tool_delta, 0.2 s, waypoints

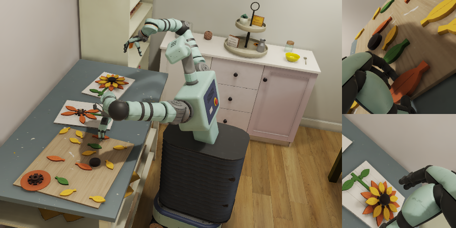R -134 874 1898, 0 100 0, -94 0 34, 81, tips 13 -10 103, 18 89 104, 3 90 105. L -241 1165 1454, 0 100 -2, 9 2 100, 17, tips 14 -18 91, 14 -58 92, 5 -37 56. Base. Camera 1173, 6 56 83, 100 -10 0

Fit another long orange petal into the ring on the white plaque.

R500500500500500500500t500500500 L501500485500500500497t500498499i500504499m500500499 B500500500
